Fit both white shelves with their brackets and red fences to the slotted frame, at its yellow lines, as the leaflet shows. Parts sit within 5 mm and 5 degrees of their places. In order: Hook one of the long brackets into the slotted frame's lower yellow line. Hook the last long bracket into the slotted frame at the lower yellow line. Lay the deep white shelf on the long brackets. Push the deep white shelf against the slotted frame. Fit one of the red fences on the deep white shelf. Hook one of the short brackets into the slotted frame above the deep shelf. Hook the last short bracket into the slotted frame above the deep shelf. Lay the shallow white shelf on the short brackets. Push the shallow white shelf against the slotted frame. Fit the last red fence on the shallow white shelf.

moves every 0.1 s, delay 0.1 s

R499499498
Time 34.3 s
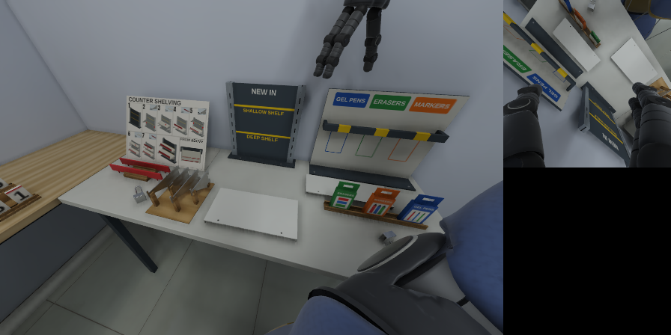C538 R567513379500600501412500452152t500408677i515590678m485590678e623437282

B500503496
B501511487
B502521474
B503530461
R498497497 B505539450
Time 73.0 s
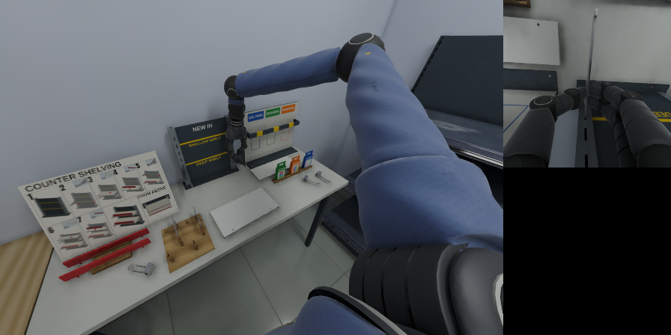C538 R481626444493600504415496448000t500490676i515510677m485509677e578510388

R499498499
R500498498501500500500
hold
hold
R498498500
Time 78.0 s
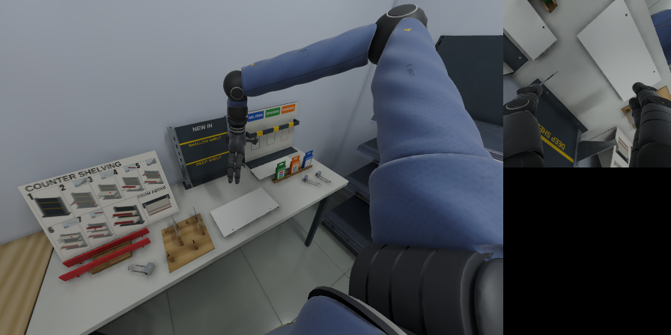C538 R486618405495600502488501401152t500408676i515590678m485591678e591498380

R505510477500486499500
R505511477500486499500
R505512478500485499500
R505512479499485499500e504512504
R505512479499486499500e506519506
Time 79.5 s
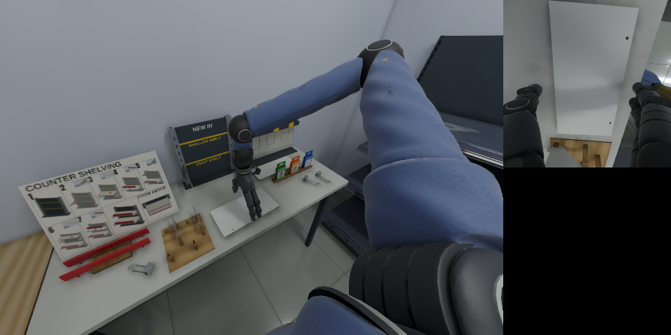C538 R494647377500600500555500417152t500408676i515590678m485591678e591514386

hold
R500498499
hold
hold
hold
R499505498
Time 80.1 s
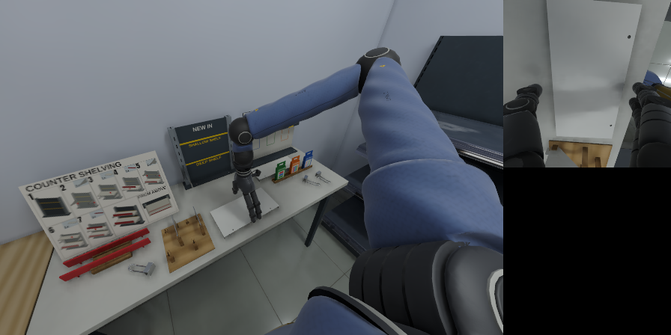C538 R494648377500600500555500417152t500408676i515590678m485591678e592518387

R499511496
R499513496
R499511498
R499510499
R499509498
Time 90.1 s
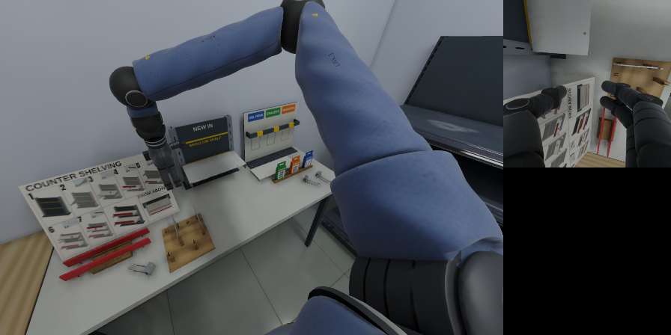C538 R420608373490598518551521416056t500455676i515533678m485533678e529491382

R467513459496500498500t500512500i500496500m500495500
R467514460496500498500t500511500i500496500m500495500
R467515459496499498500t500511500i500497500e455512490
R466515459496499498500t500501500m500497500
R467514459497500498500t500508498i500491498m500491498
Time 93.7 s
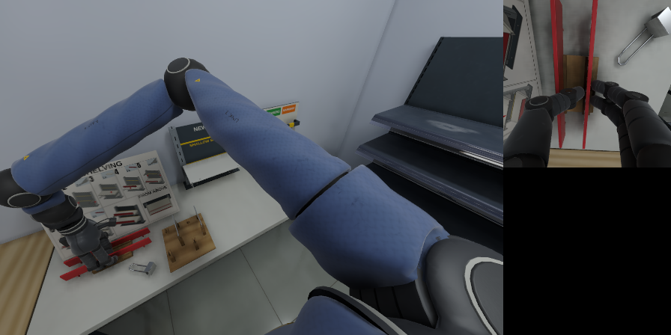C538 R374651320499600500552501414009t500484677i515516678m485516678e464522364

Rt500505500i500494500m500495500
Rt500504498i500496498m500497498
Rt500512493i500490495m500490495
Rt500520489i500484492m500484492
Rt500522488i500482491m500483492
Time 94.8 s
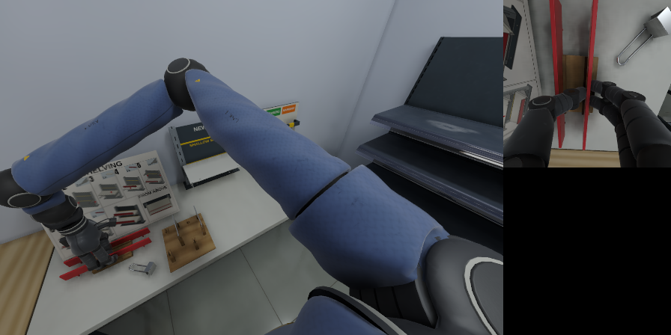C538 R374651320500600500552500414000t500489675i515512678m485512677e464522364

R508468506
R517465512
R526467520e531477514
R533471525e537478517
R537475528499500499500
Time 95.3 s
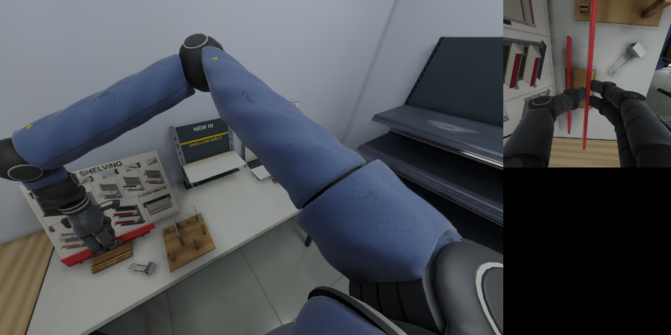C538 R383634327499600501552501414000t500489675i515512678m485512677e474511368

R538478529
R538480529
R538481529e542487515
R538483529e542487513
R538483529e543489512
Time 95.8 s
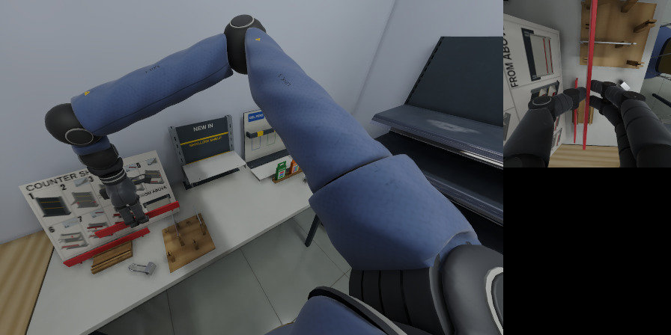C538 R404623343499600500552500414000t500489675i515512678m485512677e499502378

R539484529499500498500e544492511
R539485529e544493510
R539486530e545494509
R539486529e545494507
R540487529e545495505
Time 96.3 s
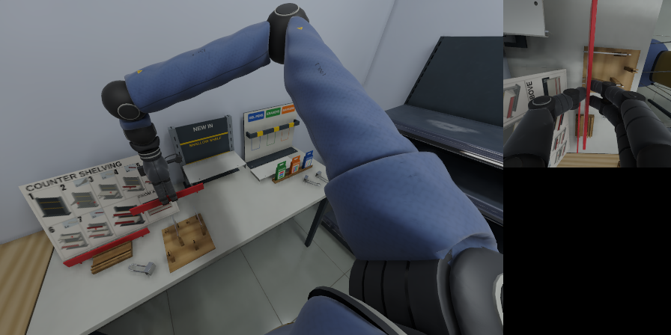C538 R426616360500600499552499414000t500489675i515512678m485512677e524497383

R539488530500500499500e543493502
R538489531e540482495
R538490532e538482493
R537490532500500499500e538493497
R536493534e536501500
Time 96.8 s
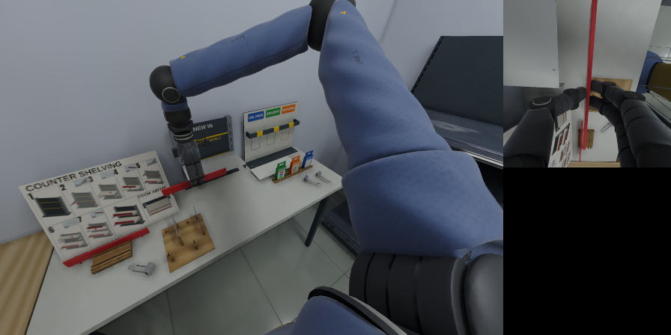C538 R448610378501600498552498415000t500489675i515511678m485512677e548489383

R533497538e532504501
R530501539500500499500e526506501
R522505537e517508502
R514509534e508510504
R505510523e500509505
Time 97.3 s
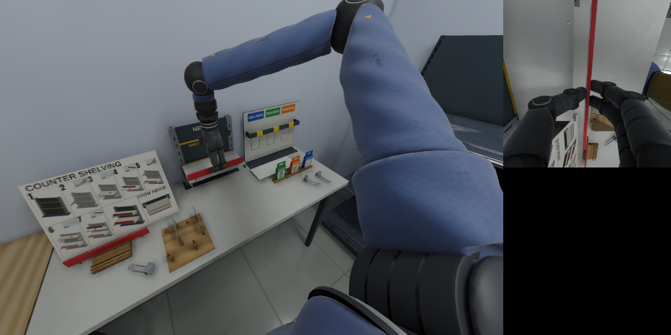C538 R464611399501600497552497415000t500489675i515511678m485512677e565491383

R499509513
R497505506
R498502502
R499500500
hold
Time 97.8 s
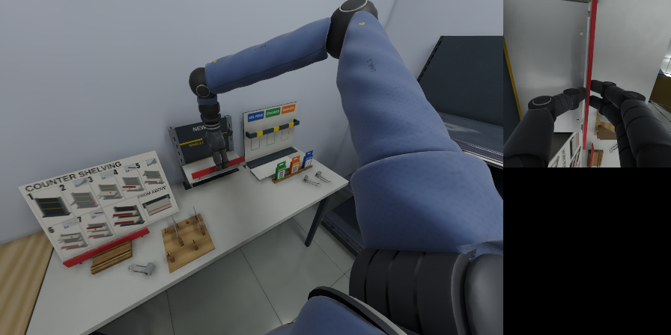C538 R464615405502600498552497415000t500489675i515511677m485512677e564494384

hold
hold
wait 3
R496501504
R492503509499501500500
R493505508
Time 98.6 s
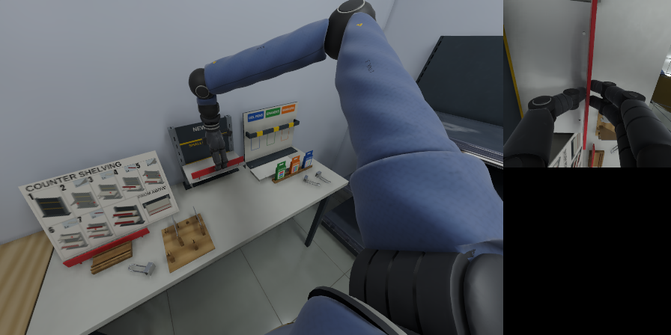C538 R463616407502600498552497414000t500489675i515511678m485512677e563495385

R497506503
R500506499501500500500
R500506498
R500506499t500520490i500482492m500482492
R500506499
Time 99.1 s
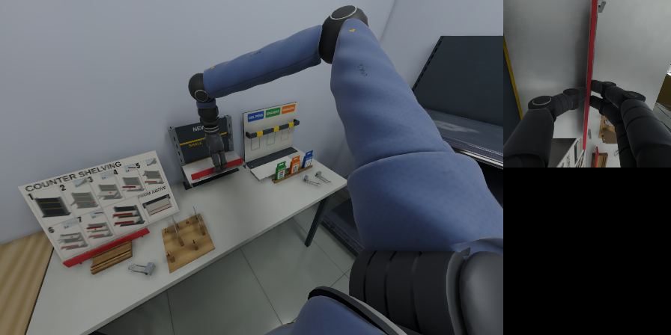C538 R462620409502600497551497414000t500489675i515511677m485512677e560497386

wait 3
Rt500515493i500486494m500487495
Rt500505498i500495498m500495498
Rt500499500i500501500m500501500
Rt500498500i500502500m500502500
Rt500497500i500503500m500503500
Rt500496500i500504500m500504500
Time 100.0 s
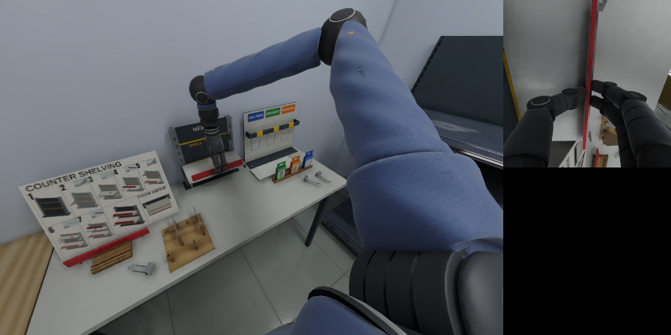C538 R462621409502600497551497414004t500487676i515514678m485514678e560498386

Rt500492500i500506500m500507500
Rm500505500
Ri500504500
hold
R499499499t500499500
hold
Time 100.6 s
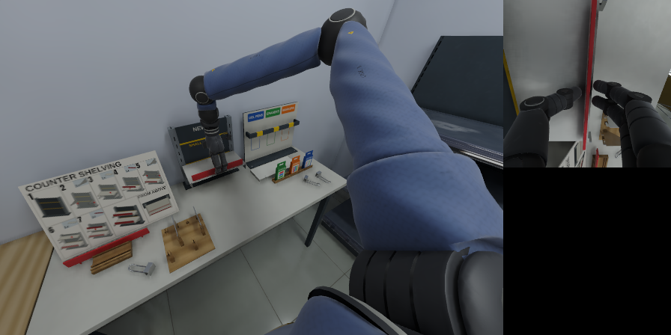C538 R462622409502600497551497414019t500479676i515520678m485520678e560499386

Rt500500501
hold
hold
R500488498
R499477497500501500500t500503500i500497500m500497500e501489495
R496470492500505500500t500505498i500497499e501486493
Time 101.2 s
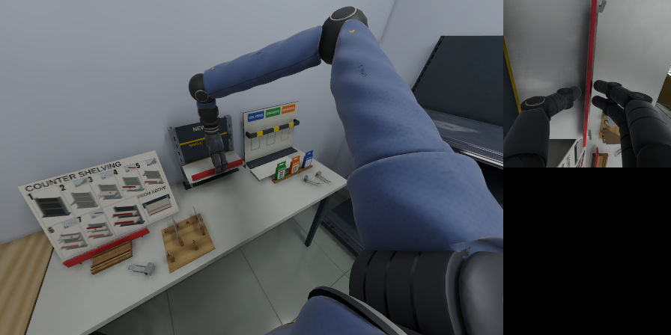C538 R462619408502600497551497414019t500478677i515520678m485520678e561498386

R492470484500510500500t500503500i500497500m500498500e500488494
R488475479501514501500t500505498i500497499m500497499
R485484476501516501500t500510497i500493498m500493498
R485491474501518500500t500501500i500499500m500499500
R485496473500518500500t500503499i500497499m500497499
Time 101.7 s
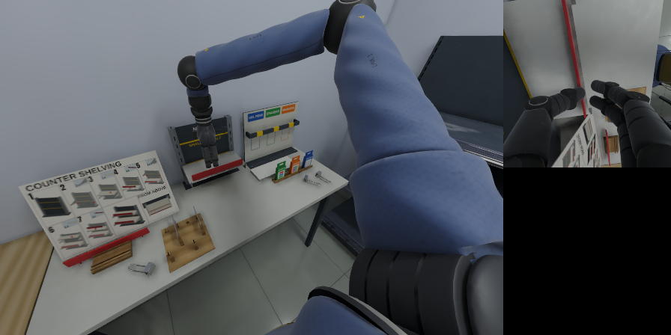C538 R456606399500600499529499404004t500487674i515514676m485514677e561491383

R485499472500518501500t500494503i500503502m500504502
R485501472501518501500t500495502
R485503473501518501500e488503502
R484504473500517501500m500501500
R484505472500517501500
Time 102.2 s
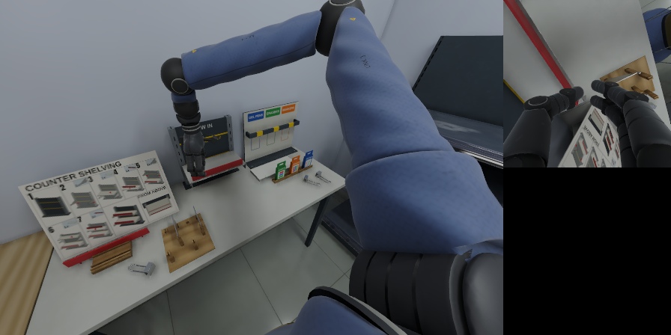C538 R448607385498600500495500400012t500482677i515516678m485517678e555492384

R485507472501518501500
R485507473501518501500
R486508473500518501500
R485509474501518502500e483506502
R486510474501518501500
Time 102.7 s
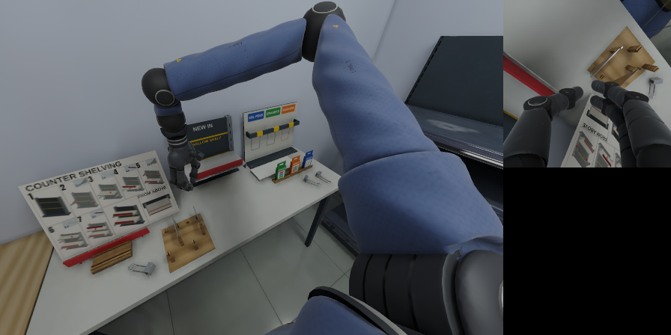C538 R440612371497600503461501408012t500482677i515516678m485517678e546496386

R486510474501517501500
R486511474500517501500
R486513475500518501500
R486515476501518501500
R486517476501518502500
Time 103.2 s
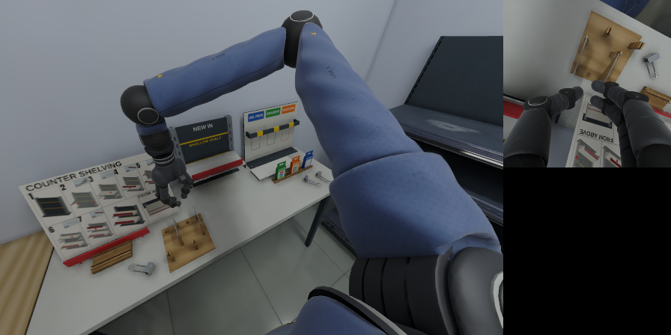C538 R432619357496600505433501426012t500482677i515516678m485517678e534499386

R487519476501517501500e473503496
R489524479501515501500e471495492
R490527482501512501500e474505496
R495525490500507501500e487515503
R499520497
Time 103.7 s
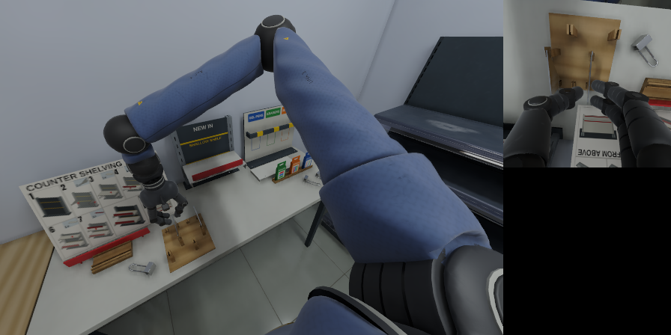C538 R426633347497600508415501447012t500482677i515517678m485517678e518502384

R500510499
hold
hold
hold
hold
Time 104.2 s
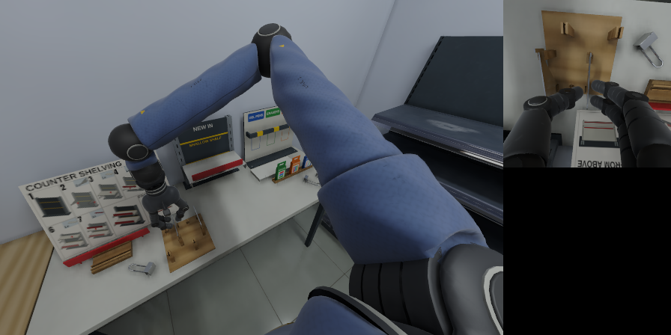C538 R426637347496600508415501448012t500482677i515517678m485517678e516506385

hold
R500507498500499500500
R499514497500498500500
R499516497
R500514498
R500508499
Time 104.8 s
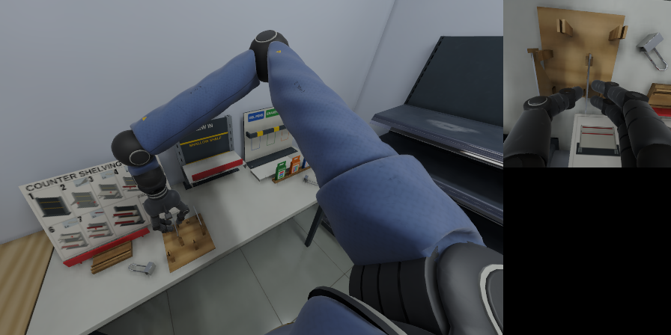C538 R426642346496600507415501447012t500482677i515517678m485517678e514509386

hold
hold
Rt500505500i500495500m500496500
hold
Rt500505500i500494500m500496500
Rt500505500i500494500m500495500
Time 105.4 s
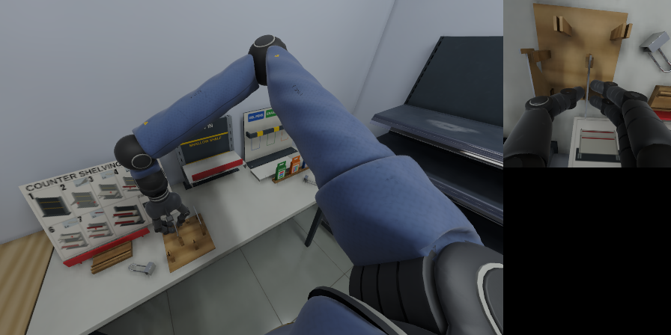C538 R426644346496600508415501447007t500485677i515514678m485514678e514511387

Rt500505500i500494500
Rt500502500i500499500m500495500
Rt500502499i500497499m500499500
Rt500510495i500491496m500494497
Rt500519491i500484493m500488494
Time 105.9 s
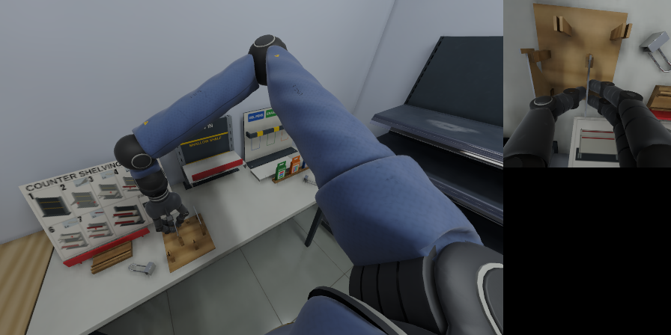C538 R426644346496600508415501447000t500489677i515510679m485510678e514511387

Rt500524487i500480490m500483492
hold
Ri500480490m500483492
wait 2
R500489499
R500478499e506485496
R500467503e511478495
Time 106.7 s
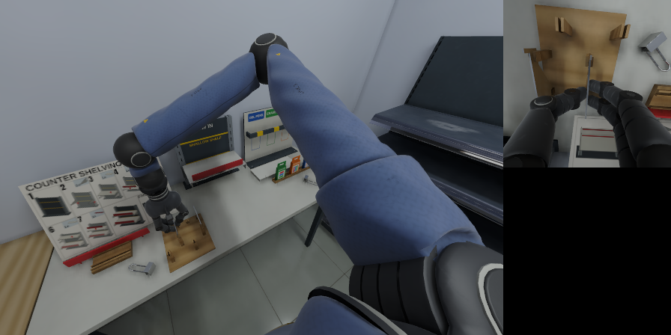C538 R426640346496600508415500447000t500490676i515509678m485509677e515508386

R500461509e517477496
R501460520e525480499
R503462530499500501500e530483499
R504465536e531485500
R503468538499500501500e527490500
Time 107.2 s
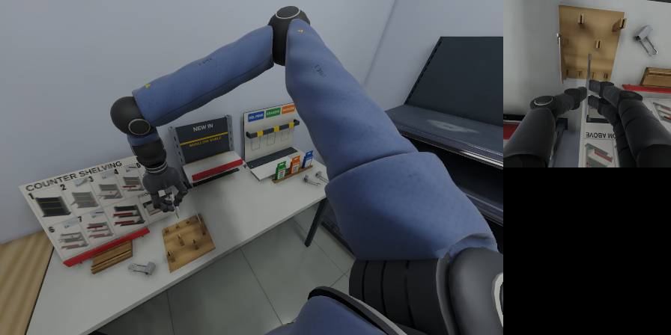C538 R427621357495600507416499446000t500490676i515509678m485509677e525498384

R502469539499501501500e525490499
R503470540
R502471541500500501500
R500474542500500501500
R498476543499501501500e508495498
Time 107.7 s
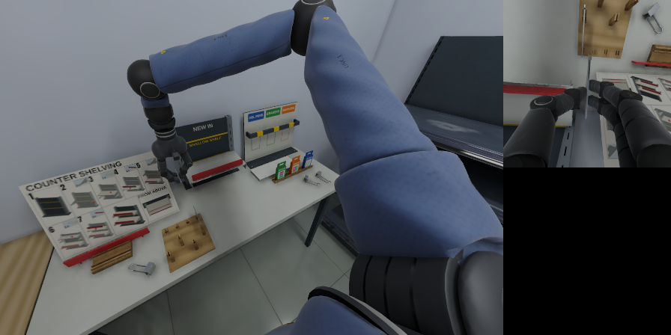C538 R428605380493600505415496447000t500490676i515509678m485509677e539492383

R496478542e503495498
R493482540e497498499
R490487534501500501500e491500499
R490493524
R492496514
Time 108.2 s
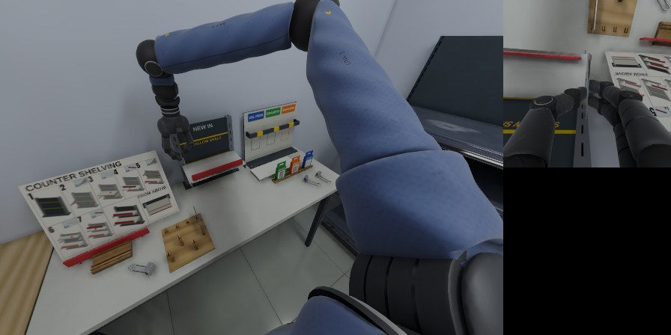C538 R425596402491600503415494448000t500490676i515509678m485509677e539490382

R495498507
R497499503
hold
hold
hold
hold
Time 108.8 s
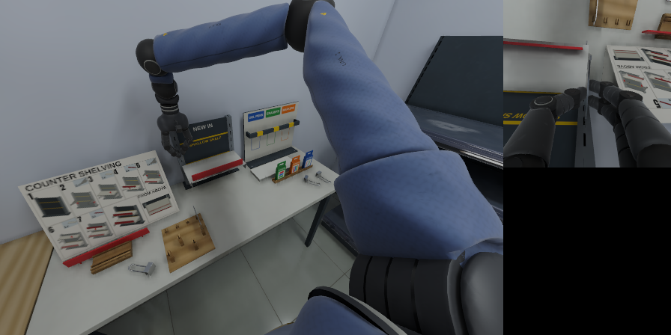C538 R424596406491600504415494448000t500490676i515509678m485509677e537490382

hold
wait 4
R498498502500501500500
R497497506500502500500
R497498505
R498498503
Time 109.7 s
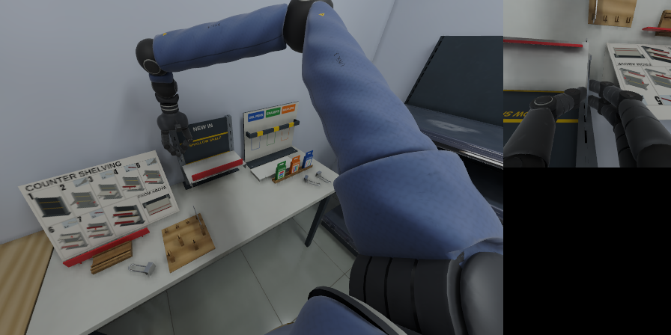C538 R423596408491600504414494449000t500490676i515509678m485509677e536490382

R498498502
R498498501
R498498500
hold
hold
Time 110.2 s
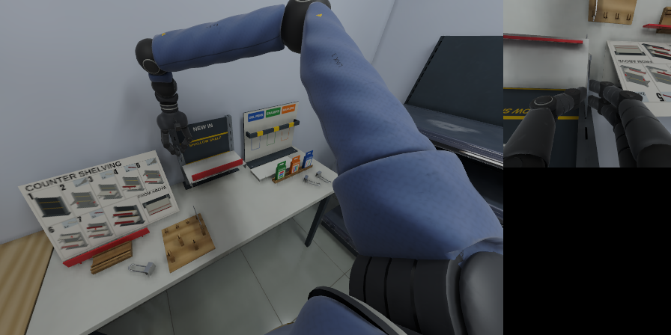C538 R422596409491600504414494449000t500490676i515509678m485509677e535491382

hold
R499498500
R498499502
R497499502
R497499502
R499501500
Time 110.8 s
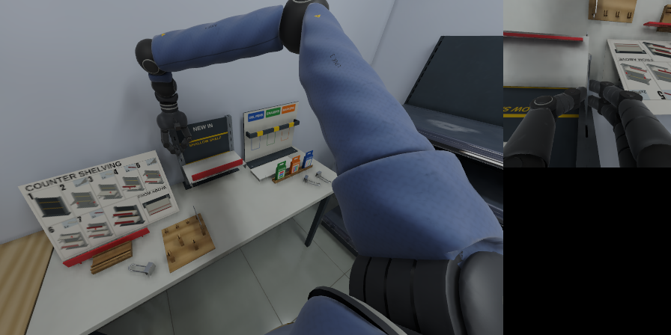C538 R421596410491600504414494449000t500490676i515509678m485509677e534491382

R500503499
R499505499
R499505499
hold
hold
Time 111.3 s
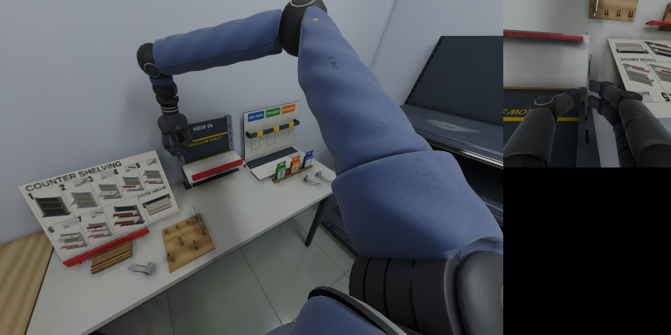C538 R421599411491600504414494449000t500490676i515509678m485509677e534492383

hold
R499500499t500511495i500490496m500491496
Rt500501500i500499500m500499500
Rt500498500i500501500m500501500
Rt500498500i500503500m500503500
Rt500497499i500504499m500504499
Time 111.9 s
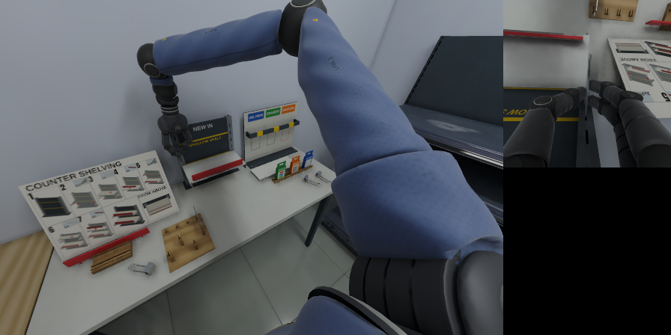C538 R421599411491600504414494449000t500488677i515510679m485511678e533493383

R500499498t500493500i500508500m500508500
Rt500493500i500507500
Rm500504501
Rt500498500
hold
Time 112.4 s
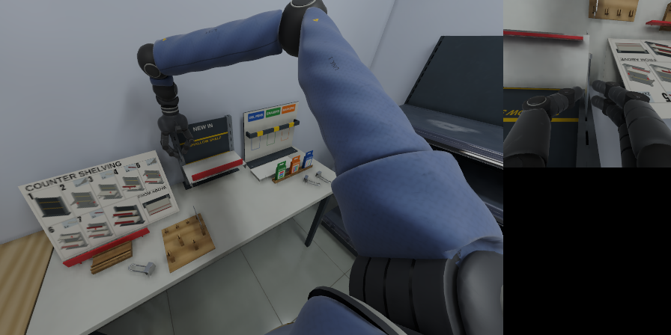C538 R421599411491600504414494449015t500480676i515519678m485518678e534493383

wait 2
R500488499i500499500e499494497
R500477498e500488494
R501466493t500503499i500496499m500497499e502484492
R505463486t500501500i500499500m500499500e504474486
R512472472501500499500e511470484
